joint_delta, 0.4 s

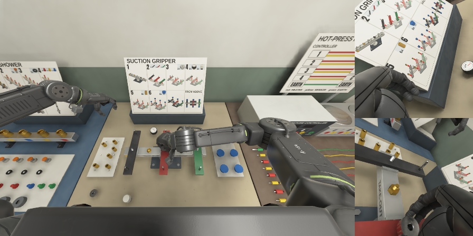R joints 62 26 -93 124 31 -67 55, 357 61 125, -2 2 -100, 64 77 1, 23, tips 13 21 104, 20 56 106, 5 56 105, -9 36 47, -18 35 43. L joints 101 76 -112 103 102 -43 -20, 507 331 220, 0 0 -100, -77 64 0, 44, tips 13 -11 104, 20 -68 105, 5 -67 105, -8 -34 55, -18 -33 50. Torso joints 806. Base. Head 0 52. Camera 129 2 649, 61 0 -79, 0 -100 0

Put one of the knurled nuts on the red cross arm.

R497500499498497502499485t502515496i498490497m500494498r500499501l500500500 Lt500500500m500499500l500500500 B500500500 E501499
